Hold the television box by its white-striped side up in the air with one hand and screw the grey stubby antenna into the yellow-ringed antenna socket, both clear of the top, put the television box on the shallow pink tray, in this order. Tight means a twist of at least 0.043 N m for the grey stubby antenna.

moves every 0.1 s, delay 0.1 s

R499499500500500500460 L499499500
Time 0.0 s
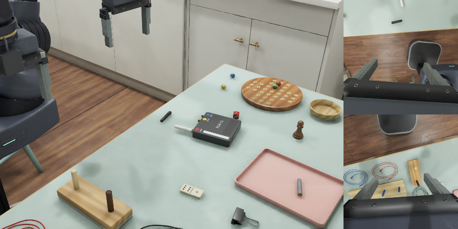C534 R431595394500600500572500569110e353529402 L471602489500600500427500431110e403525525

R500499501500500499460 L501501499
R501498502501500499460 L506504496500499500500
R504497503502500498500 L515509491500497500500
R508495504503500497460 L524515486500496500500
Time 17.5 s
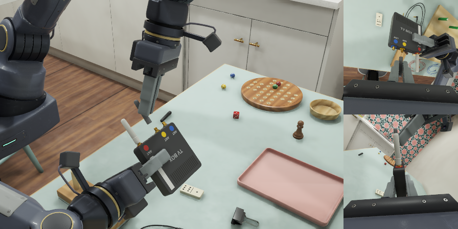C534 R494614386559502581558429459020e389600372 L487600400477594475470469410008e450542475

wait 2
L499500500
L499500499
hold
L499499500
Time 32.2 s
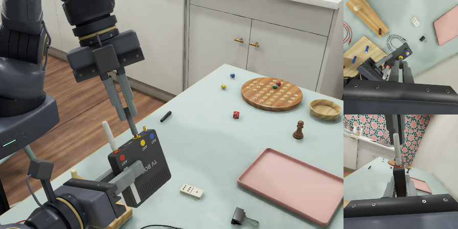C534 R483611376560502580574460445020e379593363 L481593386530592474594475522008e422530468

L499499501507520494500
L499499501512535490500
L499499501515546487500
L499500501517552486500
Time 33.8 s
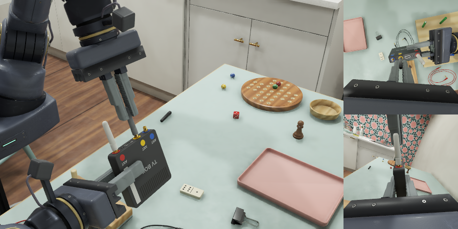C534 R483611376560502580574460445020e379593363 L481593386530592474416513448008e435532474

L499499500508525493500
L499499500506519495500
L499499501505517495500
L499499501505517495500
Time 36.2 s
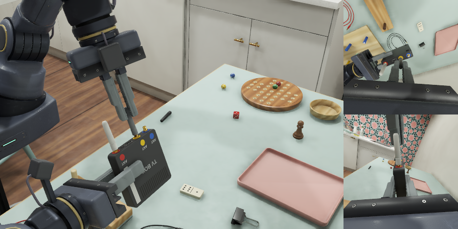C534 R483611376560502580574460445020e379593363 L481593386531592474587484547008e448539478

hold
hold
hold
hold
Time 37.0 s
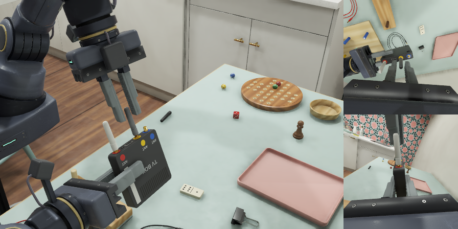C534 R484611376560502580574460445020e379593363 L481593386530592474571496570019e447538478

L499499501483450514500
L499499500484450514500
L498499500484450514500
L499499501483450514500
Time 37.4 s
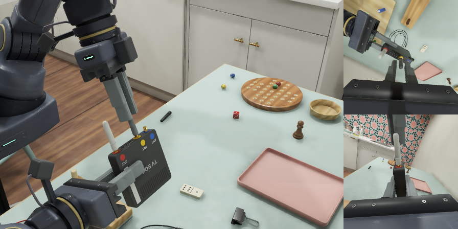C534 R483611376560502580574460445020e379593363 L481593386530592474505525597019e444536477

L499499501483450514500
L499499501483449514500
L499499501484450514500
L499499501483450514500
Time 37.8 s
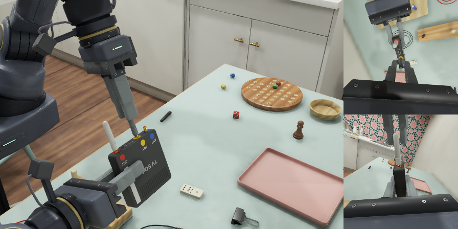C534 R483611376560502580574460445020e379593363 L481593386531592474442539571019e441535477

L499499500483451514500
L499500501484450515500
L499500501484450515500
L499499500483450514500
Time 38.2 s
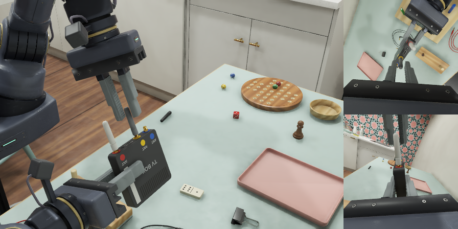C534 R483611376560502580574460445020e379593363 L481593386530592474405530494019e437533475

L499499501483449514500
L498499501484450514500
L499499501484450514500
L499499500483450514500
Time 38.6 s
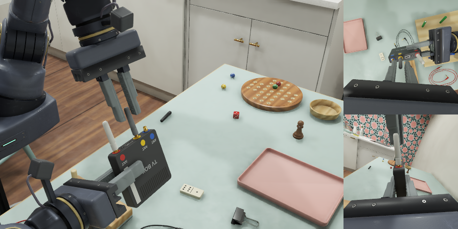C534 R483611376560502580574460445020e379593363 L481593386530592474426506433019e435532474

L499499501483450514500
L499499501483449515500
L499499501483449515500
L499500501484451514500
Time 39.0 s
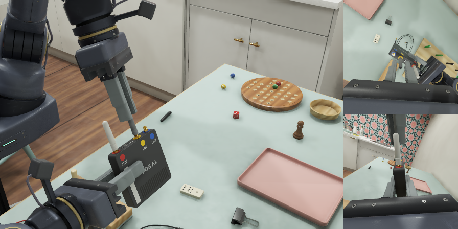C534 R483611376560502580574460445020e379593363 L481593386530592474501473404019e430531472

L499499501484451514500
L499499501483450514500e495500495
L499499501483449514500
L499499501483450514500
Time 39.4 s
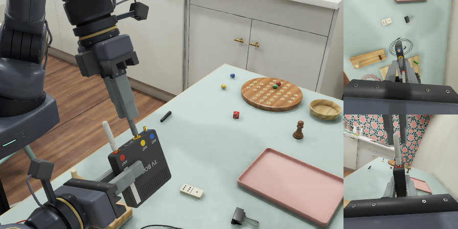C534 R483611376560502580574460445020e379593363 L481593386530592474562461432019e428530471

L499499500484450514500
L499499500484449514500
L499499500484452513500
L499499501490470508500
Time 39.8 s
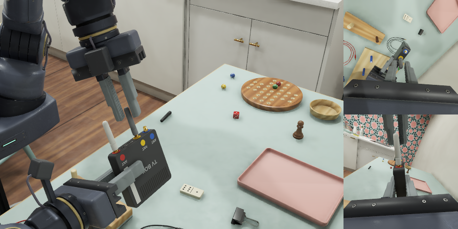C534 R483611376560502580574460445020e379593363 L481593386530592475595469501019e424530468

L499499502496488503500
hold
hold
L499500501500501500481
hold
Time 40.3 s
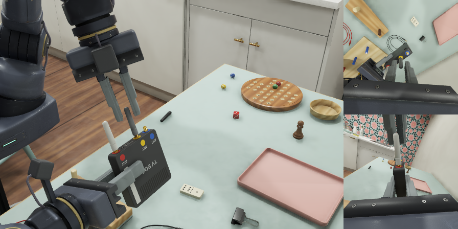C534 R483611376560502580574460445020e379593363 L481593386531592474594474520019e422530468

hold
hold
R499498501500500500500
hold
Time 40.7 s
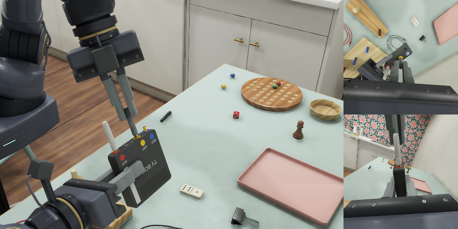C534 R483611376560502580574460445020e379593363 L481593386530592474595474520008e422530468

L499499501500501500500
L499499501503509497500
R499499501 L499499501507521494500
L499499501512535490500
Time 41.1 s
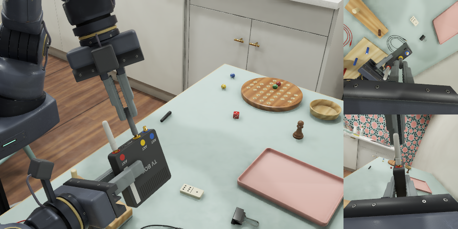C534 R483611376560503580574460446020e379593363 L481593386531592474595471511008e423530468

L499500501515546487500
L499499501517551486500
L499499501517552485500
L499499501517551485500
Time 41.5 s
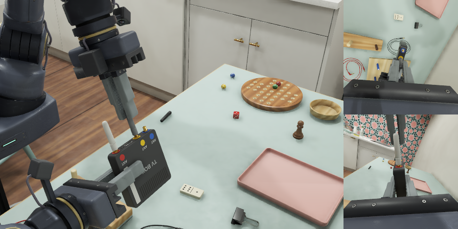C534 R483611376560502580574460446020e379593363 L481593386530592474579461452008e426530470

L499499501517552485500
L499499501517553485500
L499499501517551486500
L499499501517552485500
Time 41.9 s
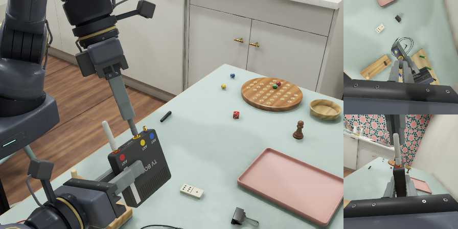C534 R483611376560502580574460445020e379593363 L481593386530592474514469406008e430531472

L499499500517552485500
L499499501517552485500
L499499500517553485500
L499499501517553485500
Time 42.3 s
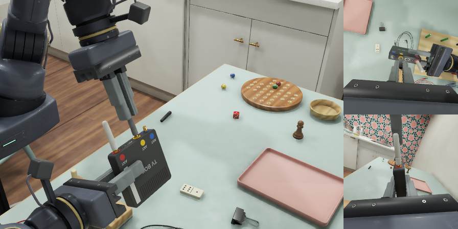C534 R483611376560502580574460445020e379593363 L481593386530592474440497420008e433532474

L499499501517552485500
L499499501517552485500
L499499500517551485500
L499499500517552485500
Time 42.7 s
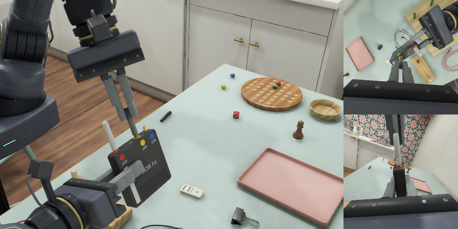C534 R483611376560503580574460445020e379593363 L481593386530592474405527486008e437533475

L499499501517553485500
L499499501517552485500
L499499501517553485500
L499499500517553485500
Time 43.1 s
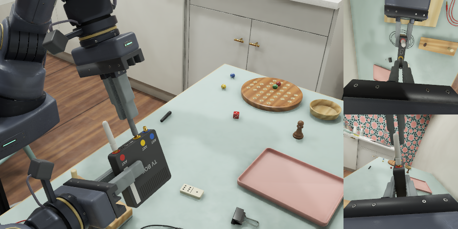C534 R483611376560502580574460445020e379593363 L481593386530592474439539568008e441535476

L499499501517552485500e512506502
L498499501517551485500
L499499501517553485500
L499499501517552486500
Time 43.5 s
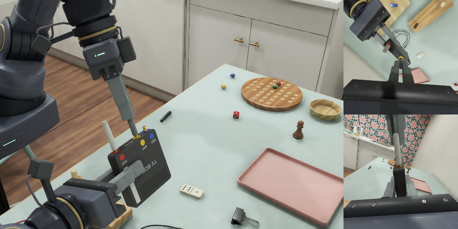C534 R483611376560502580574460446020e379593363 L481593386531592474503526597008e444536477

L499499501517553485500
L499499500517553485500
L499499501516548486500
L499499501510531491500
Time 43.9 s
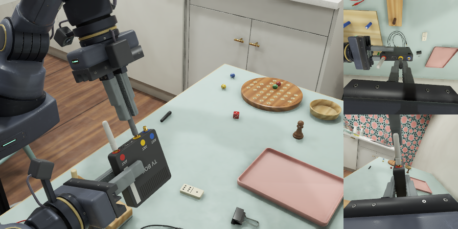C534 R483611376560502580574460445020e379593363 L481593386530592474578492562008e448539478

L499499501504512497500
hold
hold
L498499501500500500511
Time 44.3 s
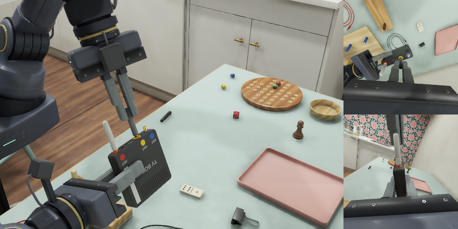C534 R483611376560503580574461445020e379593363 L481593386530592474587484546008e448539478

hold
hold
hold
hold
hold
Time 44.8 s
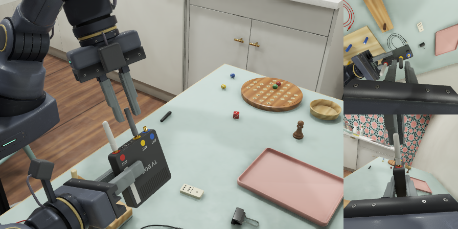C534 R483611376560503580574461445020e379593363 L481593386530592474587484546019e448539478

L499499501499496501500
L499499501493479505500
L499499500487461511500
L499499500484452514500
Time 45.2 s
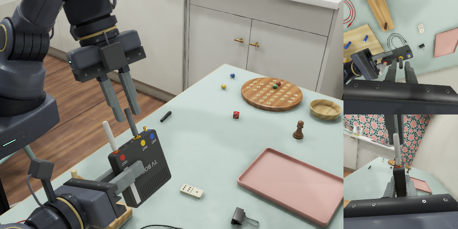C534 R483611376560503580574461445020e379593363 L481593386530592474582489557019e447539478

L499499500483450514500
L499499501483449514500
L499499501483449514500
L499499501483449514500
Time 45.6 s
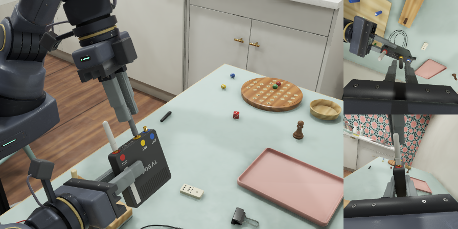C534 R483611376560503580574460445020e379593363 L481593386530592474514523596019e444536477

L499499501484450514500
L499499501483449515500
L499499500483449515500
L499499501483449514500
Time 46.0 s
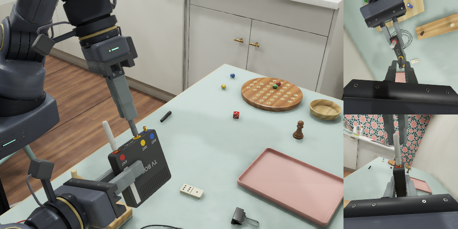C534 R483611376560503580574460445020e379593363 L481593386530592474450538578019e441535477

L498499500483449514500
L498499501484450514500
L499499501484450515500
L499500501483451514500
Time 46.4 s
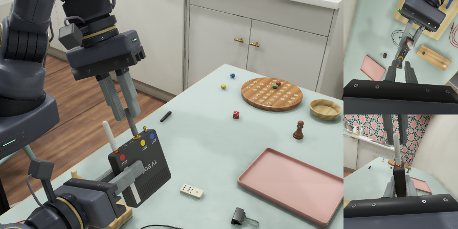C534 R483611376560503580574460445020e379593363 L481593386531592474407534512019e438533475

L500500501483449514500
L499499501484450514500
L499499500483449515500
L499499500483450514500e496500496
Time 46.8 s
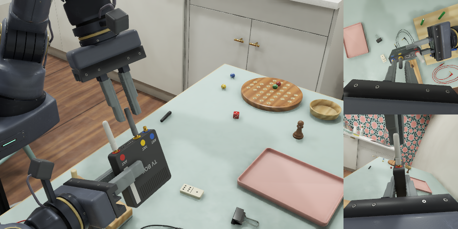C534 R483611376560503580574460445020e379593363 L481593386531592474421510440019e435532474

L499499501483450514500
L499499501483449515500
L499499501483449515500
L499499501484450514500
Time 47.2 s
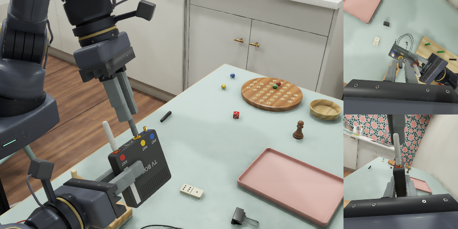C534 R483611376560503580574460445020e379593363 L481593386530592474492475403019e431531472

L499499501484450514500
L499499500483450514500
L499499501483450514500
L499499501483450514500
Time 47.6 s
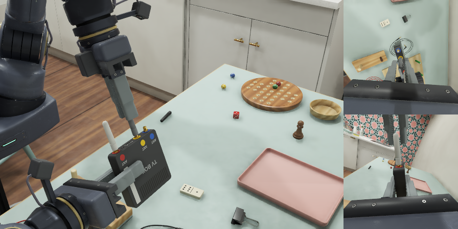C534 R483611376560503580574460445020e379593363 L481593386530592474563460433019e427530470

L499499501483450514500
L499500501483449514500
L499500501485453513500
L499499501491471508500
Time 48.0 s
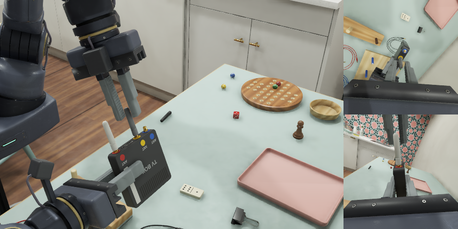C534 R483611376560503580574460445020e379593363 L481593386530592474595469503019e423530468

L499499501496489503500
L499499501499498501500
hold
hold
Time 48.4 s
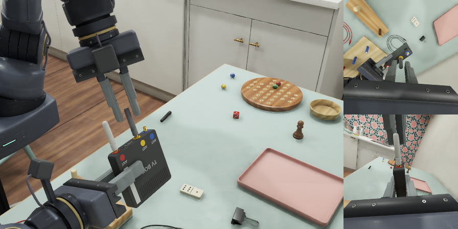C534 R483611376560503580574460445020e379593363 L481593386530592474594475522019e422530468

L499499501500500500481
hold
hold
hold
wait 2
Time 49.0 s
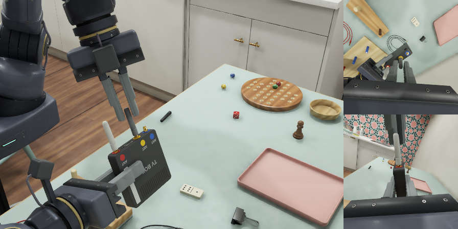C534 R483611376560503580574460445020e379593363 L481593386530592474594475522009e422530468

L499499501501502499500
L499499501503510497500
L499499500506520494500
L499500501511535490500
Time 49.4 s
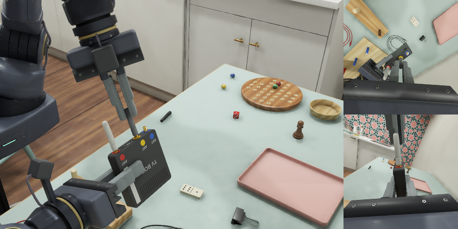C534 R483611376560502580574460445020e379593363 L481593386530592474595472512008e423530468

L499499501515546487500
L499499501517551485500
L499499501517552485500
L499499500517553485500
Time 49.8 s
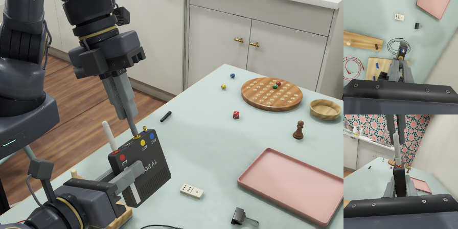C534 R483611376560502580574460445020e379593363 L481593386531592474574460446008e427530470

L499499501517552485500
L499499501517553485500
L499499501517553485500
L499499501517552485500
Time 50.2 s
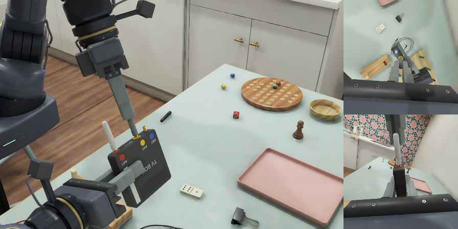C534 R483611376560502580574460445020e379593363 L481593386530592474506471404008e431531472

L499499500518553485500
L499500500517551485500
L499500500517552485500
L499499501517553485500
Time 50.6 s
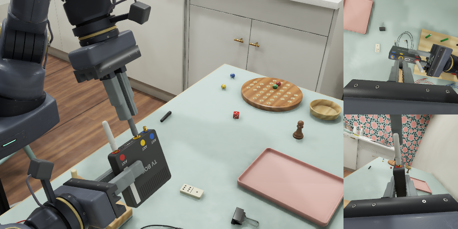C534 R483611376560502580574460445020e379593363 L481593386530592474441497419008e433532473

L499499501517551486500
L499499501517551485500
L499499501517553485500
L499499501517553485500
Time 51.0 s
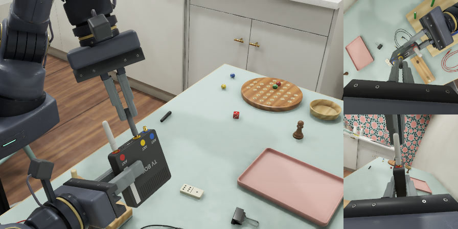C534 R483611376560502580574460445020e379593363 L481593386530592474405527484008e437533475

L499499501517552485500
L499499500517552485500e512506501
L499499500517552485500
L499499501517551485500
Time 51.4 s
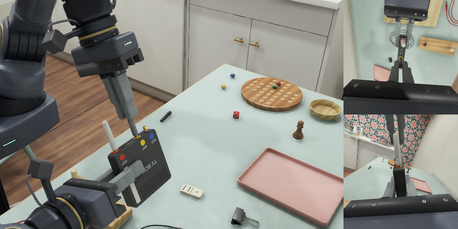C534 R483611376560502580574460445020e379593363 L481593386530592474438539568008e442535476

L499499501517552485500
L499499501517553485500
L499499501517553485500
L499499501517552485500
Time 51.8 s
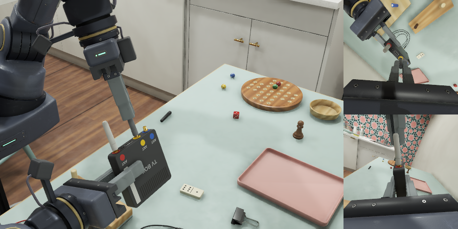C534 R483611376560502580574460445020e379593363 L481593386530592474502527596008e444536477

L499499500517553485500
L499499500517552485500
L499499501516549486500
L499499501510531491500
